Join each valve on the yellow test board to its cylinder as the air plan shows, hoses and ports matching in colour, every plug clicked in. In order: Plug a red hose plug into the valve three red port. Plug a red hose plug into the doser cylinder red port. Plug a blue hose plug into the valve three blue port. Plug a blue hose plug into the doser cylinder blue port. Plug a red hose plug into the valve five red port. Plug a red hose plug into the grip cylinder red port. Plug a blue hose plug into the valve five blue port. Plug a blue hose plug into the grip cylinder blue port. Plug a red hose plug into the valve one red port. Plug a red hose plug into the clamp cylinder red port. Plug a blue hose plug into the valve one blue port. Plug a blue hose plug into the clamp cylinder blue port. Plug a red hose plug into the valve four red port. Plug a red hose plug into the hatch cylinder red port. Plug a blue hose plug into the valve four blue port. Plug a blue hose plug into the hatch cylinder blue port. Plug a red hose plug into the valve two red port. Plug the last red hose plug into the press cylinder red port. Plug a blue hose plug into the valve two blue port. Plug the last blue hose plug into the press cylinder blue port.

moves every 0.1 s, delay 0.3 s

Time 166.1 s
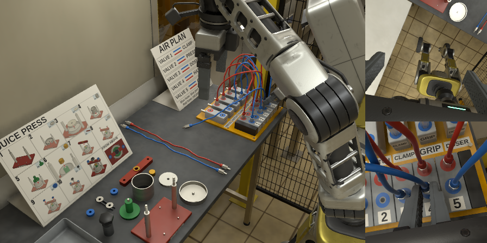C537 R591721578450579535557500582011e680647536 L517602418500600500535500594110e555581366

R501513500
R501515500
R503519499
R503519499
hold
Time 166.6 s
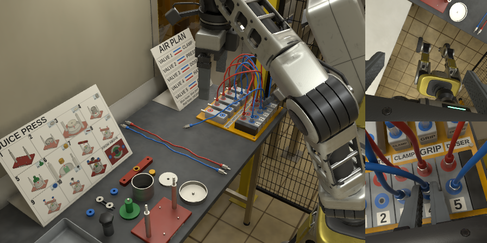C537 R591722578449578535557500582011e679647537 L518602417500600500535500594110e555581366

hold
hold
hold
R501507500
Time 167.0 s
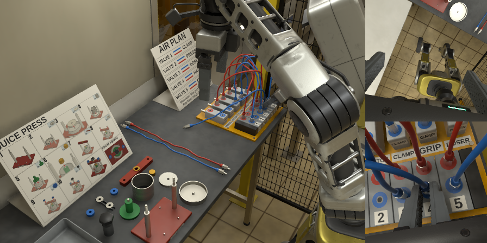C537 R591724578448578536557500582012e680648537 L518602417500600501535500594110e555581366

R501502500498500497515
R501501500
hold
hold
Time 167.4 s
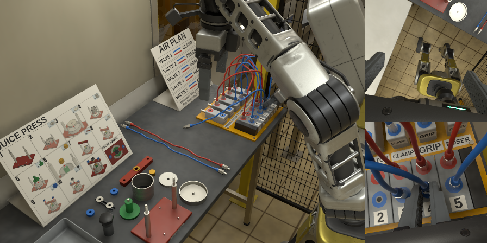C537 R591724578449578535557500582011e679648537 L518602417500600500535500594110e555581366

R502498498
R511488490499501499500
R518478479498502498500e520490477
R505478465494505494500e509496489
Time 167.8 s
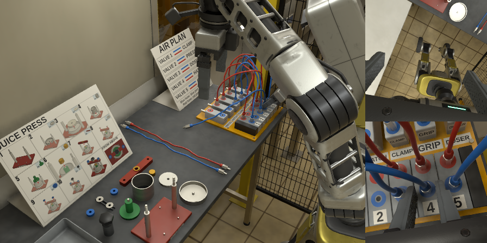C537 R591724578450580535557500582026e679647537 L517602418500600500535500594110e555581367

R485483455489509490500e490504512
R472487451487511487500
R469489450486511486500
R468489449486511486500
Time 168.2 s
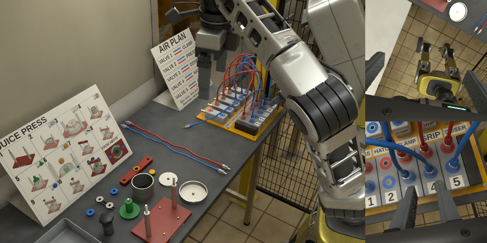C537 R596717569455583533560501580026e684644531 L518602418500600500535500594110e555581367

R466489451486513486500
R460489457485518487500
R454488466485524490500
R449489481486530493500e429498513
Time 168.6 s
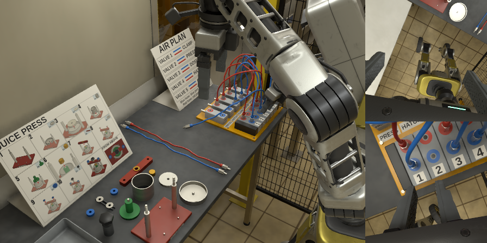C537 R583711547477595520573503568026e666647548 L517602418500600500535500594110e555581366

R446491495487535496500e442496505
R448494504489537499500e455498501
R452496510490537501500e466500499
R457499513491538503500e477501498
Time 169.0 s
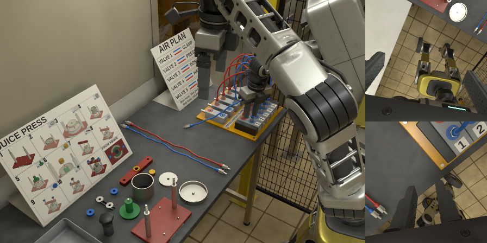C537 R563706533497600503592502538026e632647559 L517602418500600500535500594110e555581366

R461503515491538505500e485502498
R467507517492538507500
R471509518492538508500
R474511519493537509500
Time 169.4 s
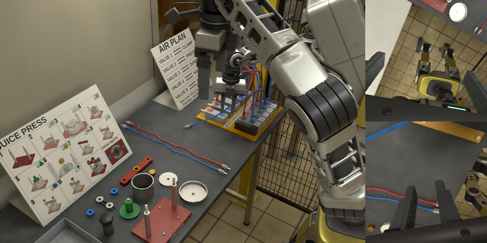C537 R542704536495599488598503482026e616647558 L517602418500600500535500594110e555581366

R476512520493537510500
R478513520494538510500
R479514520494538510500
R480515520494537511500
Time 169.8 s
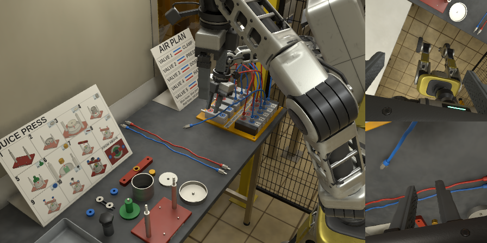C537 R529707543477596484572506431026e613649558 L517602418500600500535500594110e555581366

R481516520494536510500
R486522515495528508500e496505499
R491526509497517506500e493508498
R496518505499508503500e497506499
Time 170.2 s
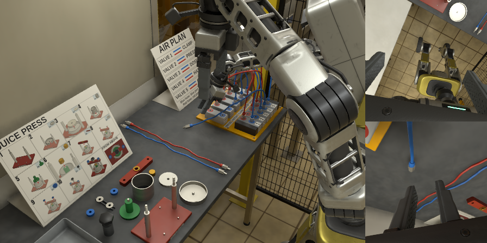C537 R519713551456590494523504403026e614653558 L517602418500600500535500594110e555581366

hold
hold
hold
R497510500
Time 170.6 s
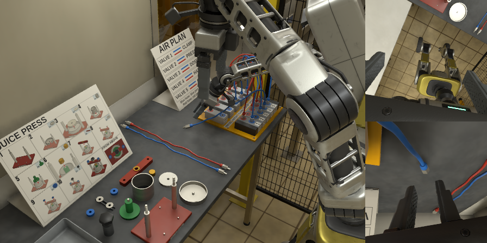C537 R515722556449586503493499400026e612656557 L517602418500600500535500594110e555581366

R493520500
R492524500500500499500
R493522500
R496518500
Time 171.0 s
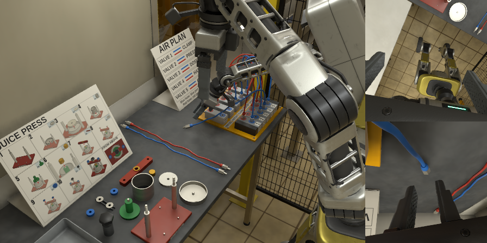C537 R514724556448585503493500400026e612656557 L518602418500600500535500594110e555581367

R499514500
R501510500
R500506500
hold
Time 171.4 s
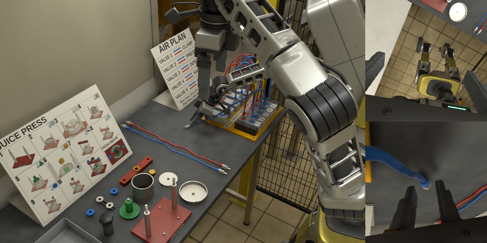C537 R511733556449586503493499400026e607660555 L517602418500600500535500594110e555581367

hold
R500500500500500499473
hold
hold
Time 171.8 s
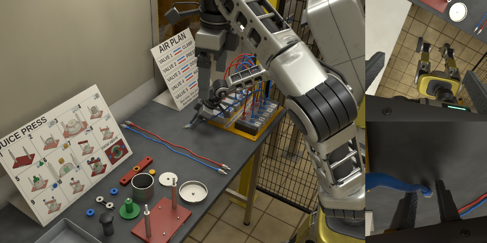C537 R511736556449586503493500400026e606662555 L517602418500600500535500594110e555581367

hold
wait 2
R501486500501499500500
R503473499502497497500
R508468499505492489500
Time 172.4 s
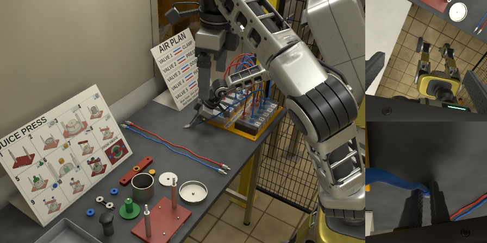C537 R511736556450586503493500400011e606662555 L517602418500600500535500594110e555581367

R515472498509486481500
R517476497511482477500
R518480496511482476500
R518481496511482476500
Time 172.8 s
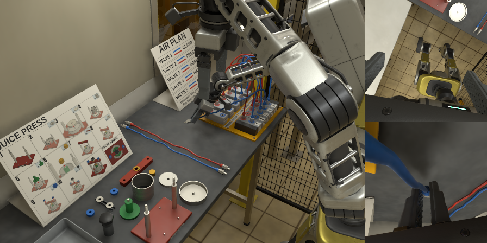C537 R513727556456590504499504400011e606657556 L518602418500600500535500594110e555581367

R518481497511482476500
R519482498512482476500
R520484501512482476500
R523487506511482476500
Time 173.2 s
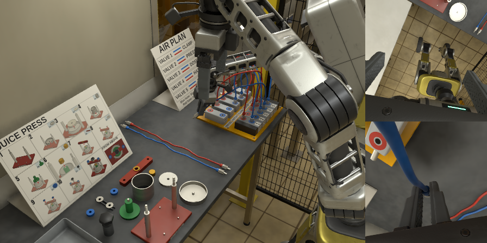C537 R521717554486598512529515406011e599650554 L517602418500600500535500594110e555581367

R526490511511482476500e490490494
R530496520511483478500e497491498
R534502529510485480500
R534505533508488483500
